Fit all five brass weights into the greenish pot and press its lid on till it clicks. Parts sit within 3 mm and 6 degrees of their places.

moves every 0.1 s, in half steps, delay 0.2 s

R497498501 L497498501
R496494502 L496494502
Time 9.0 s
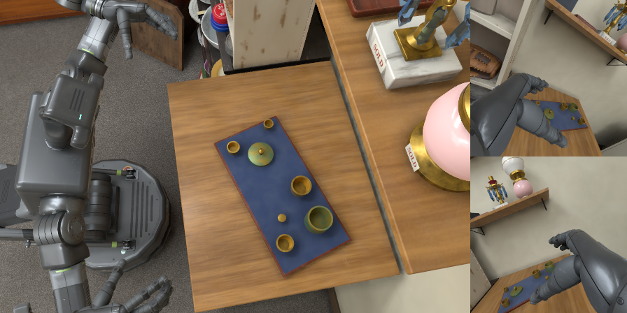C569 R454694260549531581583457466096t515488623i521606624m504606625r487607622l472604602e403768216 L452680389546536419412506453096t515512623i521394624m504394625r487393622l472396602e415717474

R494484501e499488502 L493484500e505490496
R492470502499500497500e498476503 L490472500499500497500e503480495
R490460500e494468505 L490460500e495470497
R493454500e489460505 L493454503e492464497
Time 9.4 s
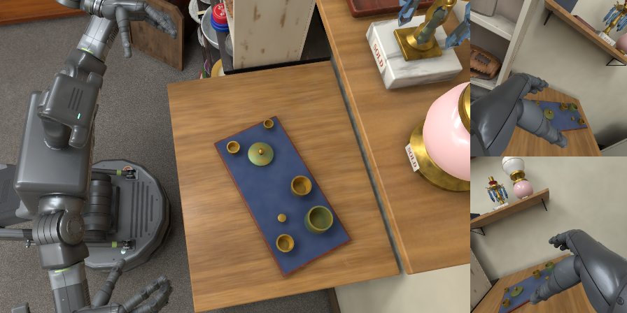C569 R453692260549530581583457466096t515488623i521606624m504606625r487607622l472604602e403767215 L452677389546536419412506453096t515512623i521394624m504394625r487393622l472396602e416716473

R496446502e488448504 L494446501e492454494
R497442501500500500500e486444503 L497444501e493452493
R499446502e486448503 L499446502e491456496
R499450502e488452504 L499450502e487458498
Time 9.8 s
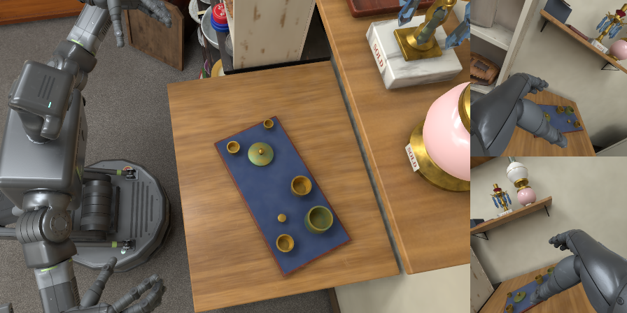C569 R452682260550530581583456466096t515488623i521606624m504606625r487607622l472604602e401758216 L450667389547535419412507453096t515512623i521394624m504394625r487393622l472396602e414708472

R499454502e488456504 L499456502e486460500
R499454502e488456504 L499456502e487462498
R500454500e488456504 L501454503e489460498
R499454502e488456504 L501454503e489460498
